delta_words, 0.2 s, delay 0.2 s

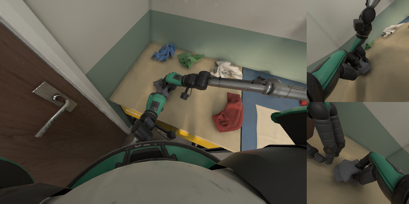R 81 498 360, -21 97 15, -77 -26 58, 9, tips 16 30 125, 21 54 126, 4 53 126, -13 48 122, -28 49 109. L 52 468 253, 22 82 53, -30 57 -76, 2, tips 15 -38 124, 21 -55 126, 4 -55 125, -13 -55 121, -28 -58 109. Base. Head -8 57. Camera 1320, 1 88 47, 100 -1 0

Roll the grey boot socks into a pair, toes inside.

R left 12 up 15 away 9 tipnear 8 cw 1 tipright 10 close 9t501524492i498484494m501493497r500499500l500500500 L right 0 open 1t500500500i500500499m500500500r500500500 B500500500
